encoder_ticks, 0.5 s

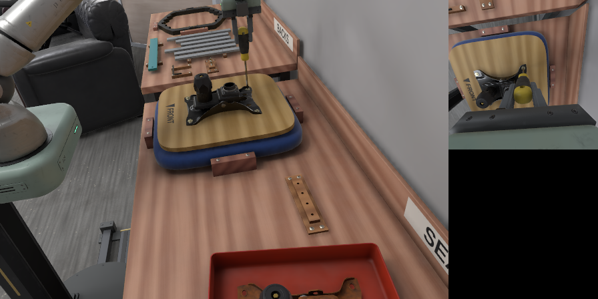R joints -34 54 -17 54 14 74 113, 650 307 254, 0 1 -100, 100 -5 0, 31. Torso joints 557. Base. Camera 492 -770 624, 4 81 -58, 99 -13 -11
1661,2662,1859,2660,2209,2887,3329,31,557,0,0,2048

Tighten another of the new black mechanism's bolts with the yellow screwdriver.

1608,2675,1741,2661,2307,2903,3926,21,557,0,0,2048
